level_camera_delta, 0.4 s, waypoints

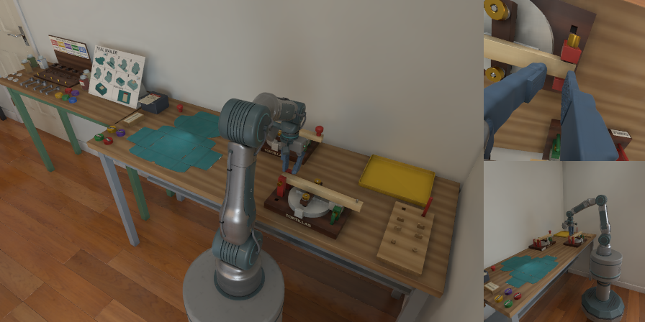R 155 843 1020, -2 100 -2, -83 0 56, 26. Base. Camera 987, -1 62 78, 100 2 0

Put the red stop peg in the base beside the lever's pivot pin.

R532510536501500498500 B500500500
